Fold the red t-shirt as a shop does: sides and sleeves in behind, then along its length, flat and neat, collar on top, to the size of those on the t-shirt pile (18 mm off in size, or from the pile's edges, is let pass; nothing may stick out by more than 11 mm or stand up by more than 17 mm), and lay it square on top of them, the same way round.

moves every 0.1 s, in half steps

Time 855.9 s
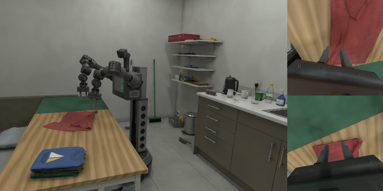C512 R351619717500600500598500517038e344525774 L389624670483599500401483501033e443532630

R430490499 L507536604501512514500
R432492498 L506538600502512516500
R435494496 L503540596503512518500
R436494494e502500496 L502542588503512520497e430526543
R441496494 L500542574503510520500
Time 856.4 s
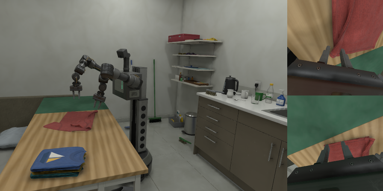C512 R334617716501600500599499517038e343526776 L390634694468595503406468511033e426537639

R442496492 L498542561504508522500
R450498492 L496540542504504522500
R452498493 L497538527503502520500
R459498491 L497536517504500519500
R465498493 L497532512503500518500
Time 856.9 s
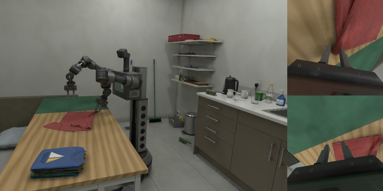C512 R322616714501600500599499517038e343528772 L389644703452587507413451512030e414549646

R479500495 L492520506502500516500
L487506502501500512500
L481500501501500512500
L480498503502500513500
L480498503502500513500
